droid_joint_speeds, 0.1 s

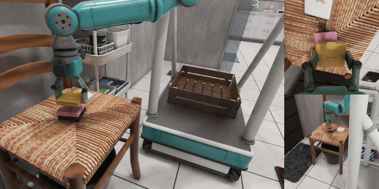R joints 40 27 54 1 -81 -56, 779 -401 546, 0 1 -100, -28 96 1, 71. Camera 1163 -33 836, -84 -29 -47, -36 93 7

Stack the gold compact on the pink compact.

[0.10, 0.11, -0.22, 0.02, 0.11, -0.21, 0.38]
